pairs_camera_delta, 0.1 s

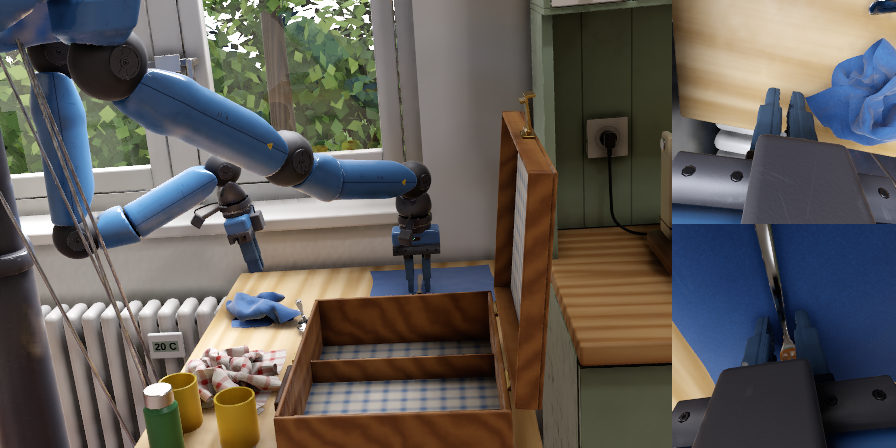R 171 125 1778, 9 95 29, 99 -6 -13, 22. L -173 88 1860, 27 91 33, -9 36 -93, 10. Base. Camera 659, -10 -95 -28

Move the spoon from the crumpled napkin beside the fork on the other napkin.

R: position x=-10 y=-19 z=-8 rotation rx=-0.5 ry=+0.4 rz=-0.4 | L: position x=+0 y=+0 z=+0 grip=+1 | base forward=+0 left=+0 turn_left=+0.0
